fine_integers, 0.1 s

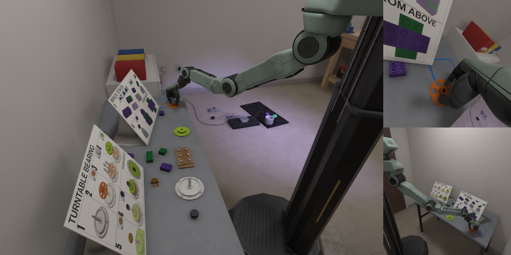R 758 -388 27, 0 0 -100, 93 -37 0, 18, tips 19 30 149, 20 81 150, 8 53 90, -13 48 79. Base. Camera 268 847 716, 23 -79 -56, -96 -28 0
75843,-38772,2704,-25984,-17633,7,1777,1940,3014,14852,1995,8149,15038,794,5253,8959,-1344,4847,7927,0,0,0

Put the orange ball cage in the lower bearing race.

75808,-38738,2004,-26042,-17553,-10,925,1942,3575,14852,2097,7479,15040,787,5247,8944,-1272,4853,7894,-2,0,4
